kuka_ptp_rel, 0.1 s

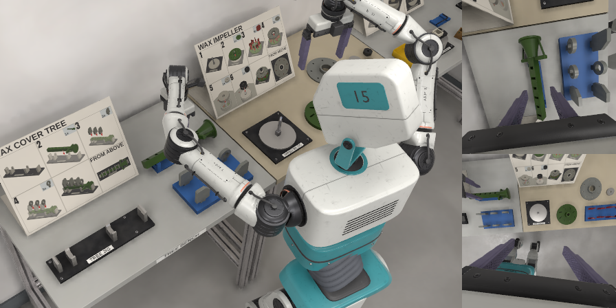R joints 142 21 -107 67 -47 112 -133, 436 -147 466, 0 0 -100, 0 -100 0, 128. L joints 100 28 -105 55 103 -86 -52, 606 257 138, -1 0 -100, -98 -22 1, 59. Torso joints 367. Base. Camera -619 803 1631, 54 -34 -77, -46 -89 7

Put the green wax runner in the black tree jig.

L: PTP_REL {A1 -1.06, A2 -0.71, A3 0.10, A4 -0.72, A5 -0.38, A6 0.75, A7 0.05}
L: GRIP(64.3)
